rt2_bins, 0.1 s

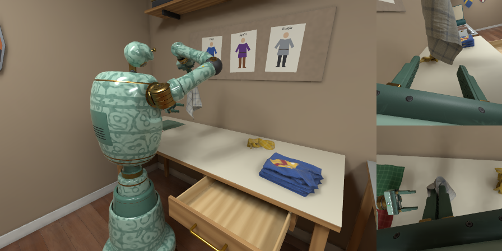R 493 -54 1302, 70 10 -71, 25 -96 12, 2. L 514 78 1043, 16 -99 0, -87 -14 -46, 68. Base. Camera -503 -886 1320, 72 63 -29, 65 -76 -1

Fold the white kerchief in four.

0 128 128 130 128 128 128 247 130 126 130 121 118 129 107 128 128 128
